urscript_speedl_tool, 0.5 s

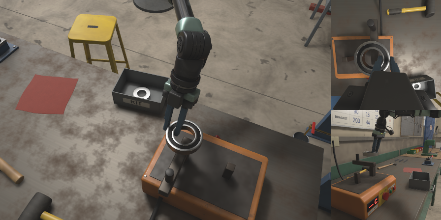R 35 602 389, -15 95 -26, -86 1 51, 22. Camera 867, 2 80 60, 100 -3 0

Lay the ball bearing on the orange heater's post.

speedl(in_tool([-0.056, -0.210, 0.057, 0.06, 0.02, -0.19]), a=5)
rq_move(255)
